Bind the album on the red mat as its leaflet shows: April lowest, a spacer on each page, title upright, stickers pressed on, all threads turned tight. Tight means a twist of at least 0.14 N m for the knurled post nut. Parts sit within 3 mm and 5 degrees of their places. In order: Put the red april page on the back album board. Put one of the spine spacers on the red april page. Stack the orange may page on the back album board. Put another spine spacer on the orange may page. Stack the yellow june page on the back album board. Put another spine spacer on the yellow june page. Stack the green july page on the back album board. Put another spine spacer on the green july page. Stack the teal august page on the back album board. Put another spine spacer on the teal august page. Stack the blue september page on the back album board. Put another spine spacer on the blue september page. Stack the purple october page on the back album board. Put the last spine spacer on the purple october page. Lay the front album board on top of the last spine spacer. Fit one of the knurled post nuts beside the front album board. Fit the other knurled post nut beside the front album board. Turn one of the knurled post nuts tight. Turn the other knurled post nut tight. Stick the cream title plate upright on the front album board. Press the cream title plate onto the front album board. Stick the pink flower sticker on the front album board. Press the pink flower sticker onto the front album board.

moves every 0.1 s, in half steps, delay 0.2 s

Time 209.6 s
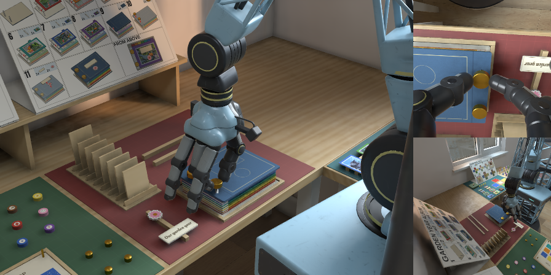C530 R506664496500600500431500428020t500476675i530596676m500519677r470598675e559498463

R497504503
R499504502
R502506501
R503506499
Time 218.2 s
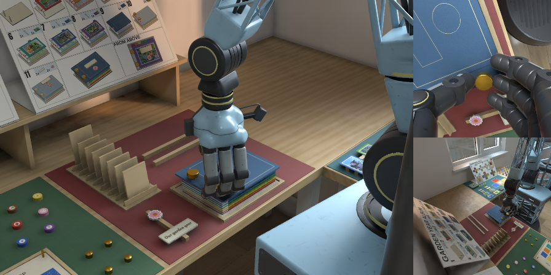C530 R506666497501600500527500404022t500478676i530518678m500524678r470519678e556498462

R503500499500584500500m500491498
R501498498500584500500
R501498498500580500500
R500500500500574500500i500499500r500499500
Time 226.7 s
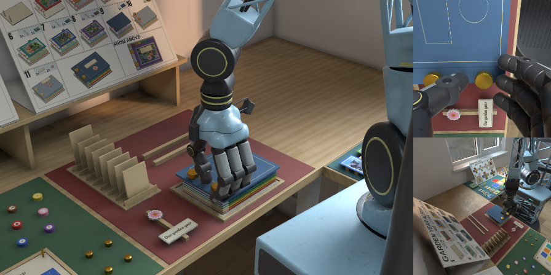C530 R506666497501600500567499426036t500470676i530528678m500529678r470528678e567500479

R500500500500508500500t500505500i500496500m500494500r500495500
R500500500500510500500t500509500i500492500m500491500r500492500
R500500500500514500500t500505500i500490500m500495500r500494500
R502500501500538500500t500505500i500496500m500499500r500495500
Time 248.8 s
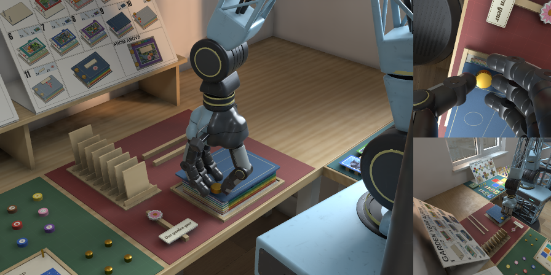C530 R507666496500600500421500562020t500480675i530514677m500523679r470515677e558498464

R500500500500586500500
R498500499500586500500
R498500499500586500500
R500500500500586500500
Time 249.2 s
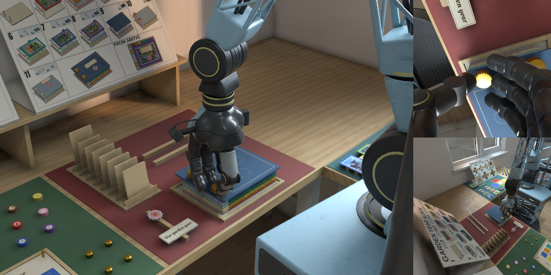C530 R506666496501600500471500596020t500480675i530514677m500523679r470515677e556498462

R500500500500586500500
R500500500500586500500
R500500500500586500500
R499500502500586500500i500499500m500490497
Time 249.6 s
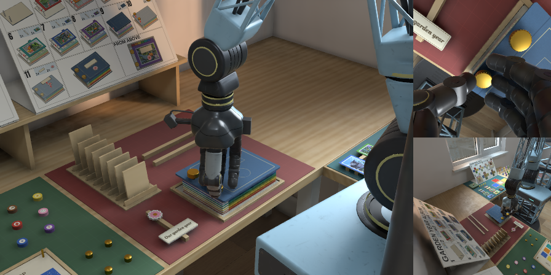C530 R506666496501600500531500595020t500480675i530514677m500523679r470515677e555498461

R499500502500582500500
R499500502500578500500
R500500500500576500500
R500500500500576500500e500500500
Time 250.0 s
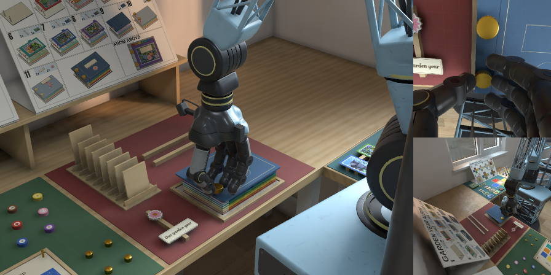C530 R506666496500600499578500562019t500480675i530513677m500522679r470515677e554498459

R499500502501574498500
R499500502501574498500e501500503
R500500500500574500500
R501500503502576501500
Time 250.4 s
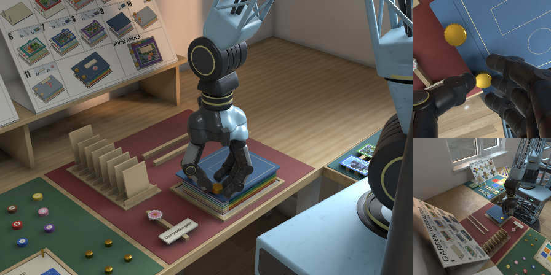C530 R506666496501600499599499514019t500480675i530513677m500522679r470515677e553498459

R500500500500574500500e500500500
R500500500500564500500
R501500503500538500500
hold
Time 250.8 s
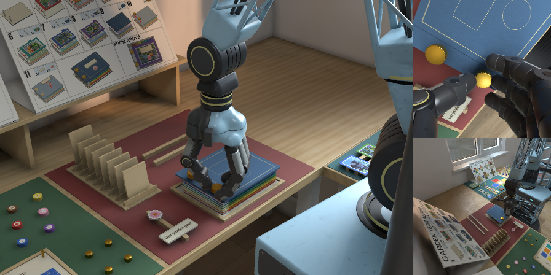C530 R506666496500600499593499464019t500480675i530513677m500522679r470515677e554498459

hold
hold
R500500500500494500500t500505499m500491497r500499500
R500500500500492500500t500502500m500496499
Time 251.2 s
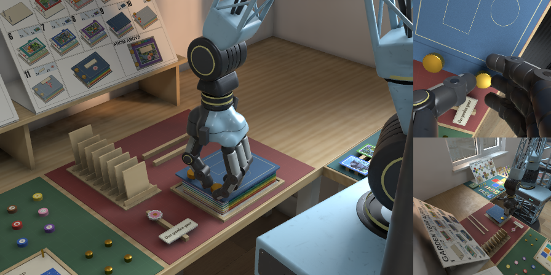C530 R506666496501600500591499459019t500480675i530513677m500522679r470515677e553498459

R500500500500490500500t500499500m500501500r500501500
R500500500500484500500i500501500
R500500500500456500500i500502500m500501500r500502500
R501500498500426500500t500499500m500501500r500502500
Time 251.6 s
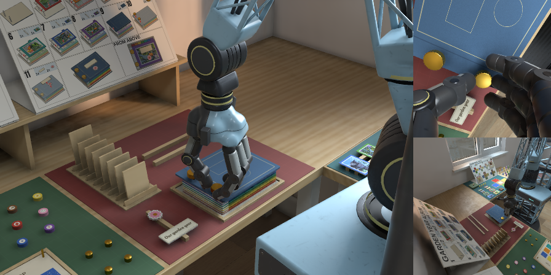C530 R506666496500600500594499466022t500479675i530513677m500524679r470515677e554498459

R501500498500408500500t500497500i500503500m500502500r500503500
R501500498500404500500t500493500i500508501m500505500r500508501
R501500498500404500500t500489500i500512501m500505499r500510501
R501500498500404500500t500493500i500511501m500503499r500509501
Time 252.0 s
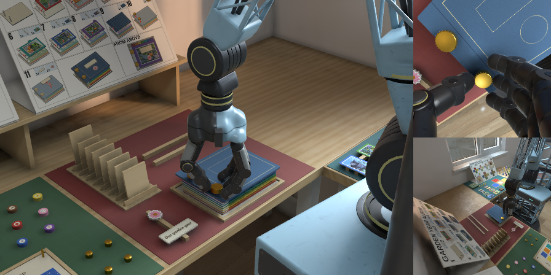C530 R506666496501600500599500515025t500477675i530516677m500525679r470518677e554498460

R501500498500404500500e510500517
R500500500500404500500r500503500
R502500501498406499500i500502500
R501500498498408499500
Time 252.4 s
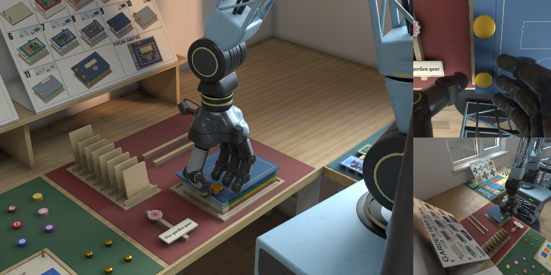C530 R506666496501600500561500580036t500469675i530527678m500529678r470527678e557498463

R503500499500410500500
R502500501500410500500
R502500501500410500500
R502500501500408500500
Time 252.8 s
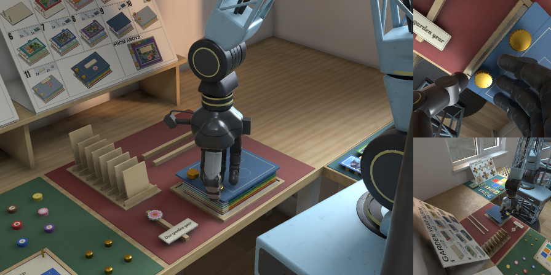C530 R506666496501600500500500600036t500469675i530529678m500529678r470528678e558498465

R503500499500408500500
R502500501500410500500
R502500501498408499500
R502500501498406499500
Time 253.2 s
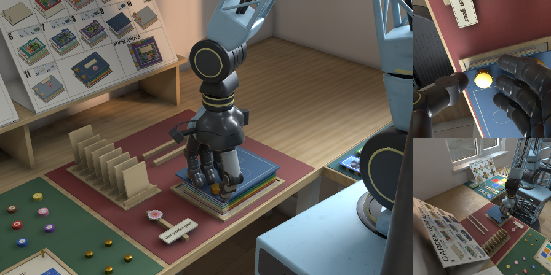C530 R507666496501600500440500580036t500469675i530529678m500529678r470528678e559498467

R499500502500404500500
R499500502500406500500
R501500503500406500500
R501500503500404500500
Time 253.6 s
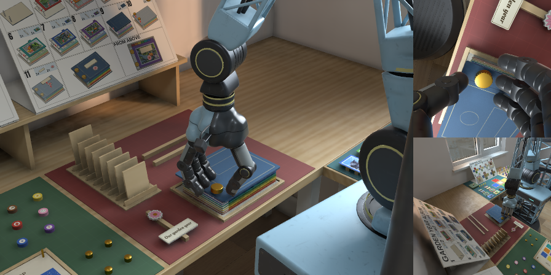C530 R507666496501600500403501525036t500469675i530529678m500529678r470528678e561498469

R500500500500404500500
R500500500500404500500
R499500502498404499500
R499500502498404499500
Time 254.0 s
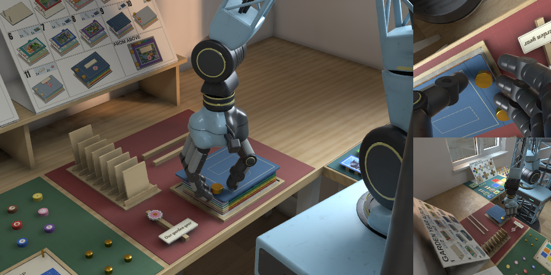C530 R507666496500600500409501459036t500469675i530529678m500529678r470528678e563499472

R499500502500406500500
R499500502499406502500
R497500501499410502500
R497500501500416500500
